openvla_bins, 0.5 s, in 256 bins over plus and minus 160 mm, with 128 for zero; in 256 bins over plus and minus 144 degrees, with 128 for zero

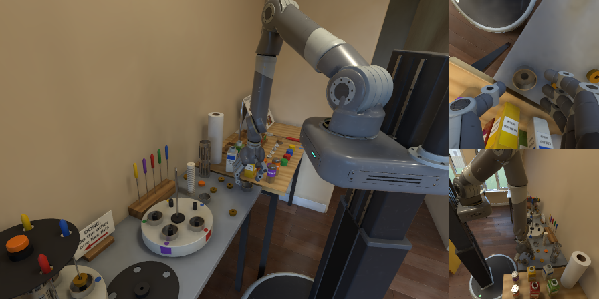R 113 132 1141, -7 85 52, -99 0 -13, 66, tips 0 -46 176, 30 43 178, 0 44 179, -30 43 178. Base. Camera 677, 5 -90 -44

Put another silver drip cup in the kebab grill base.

125 149 139 128 128 128 112 128 128 128 128 128 128 128 128 128 128 128 128 128 128 128
